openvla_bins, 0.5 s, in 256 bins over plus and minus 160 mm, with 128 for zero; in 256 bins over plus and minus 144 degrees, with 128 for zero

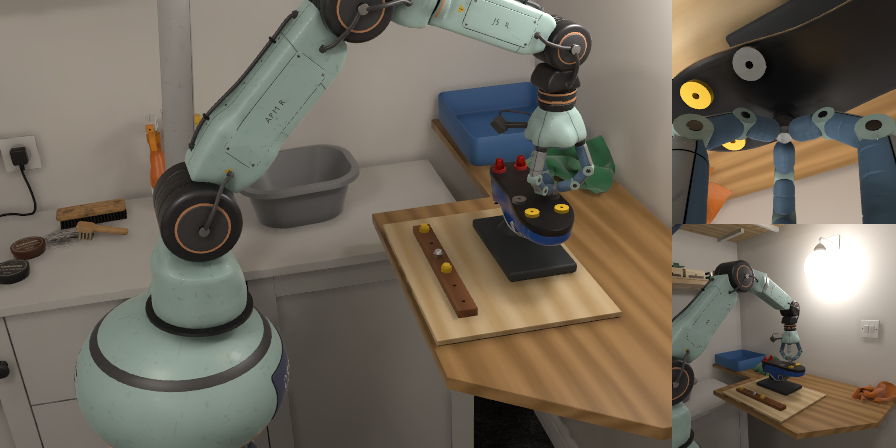R 361 -56 1429, 8 88 46, 71 -37 60, 11, tips 0 -13 132, 12 6 132, -12 7 133. Base. Camera 1690, -7 -88 -46

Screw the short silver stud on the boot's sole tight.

128 128 128 132 177 153 0 128 128 128 128 128 128 128 128 128 128 128 128
